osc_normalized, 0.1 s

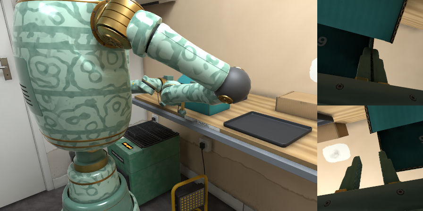R 488 -153 127, 98 -3 -18, 3 100 0, 31. L 520 61 117, 98 3 -18, -4 100 -4, 2. Base. Camera -241 -794 396, 55 77 -31, 80 -59 -5

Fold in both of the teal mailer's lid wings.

[0.082, -0.031, 0.089, -0.085, 0.131, 0.183, 0.32, 0.000, 0.000, 0.000, 0.000, 0.000, 0.000, 1.00, 0.000, 0.000, 0.000]
